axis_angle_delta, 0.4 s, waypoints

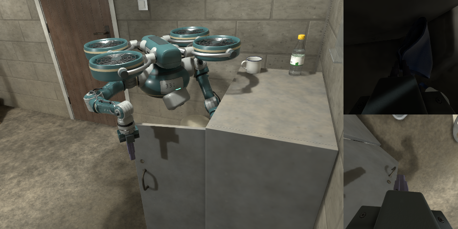R 375 -290 767, 0 0 -100, 0 -100 0, 0. L 541 238 635, 73 44 -53, -45 -27 -85, 8. Camera 1237 -397 1435, -82 29 -49, 36 93 -7

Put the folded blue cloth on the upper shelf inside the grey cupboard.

right position: 0.0 0.0 0.0
left position: -11.0 -7.4 -7.8; rotation: 0.40 -0.67 -0.63 0.9; gripper: 0.4
